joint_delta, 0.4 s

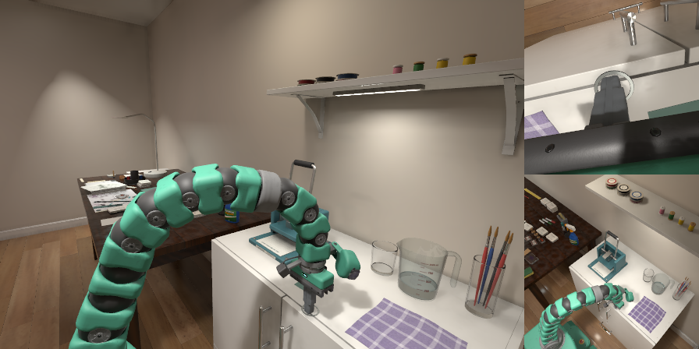R joints 18 7 5 20 -9 26 -19, 498 -206 12, 1 0 -100, 1 100 0, 0. Torso joints 21. Camera 26 -599 498, 60 77 -21, 79 -61 2

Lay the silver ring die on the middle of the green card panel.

R504494501505495501495500
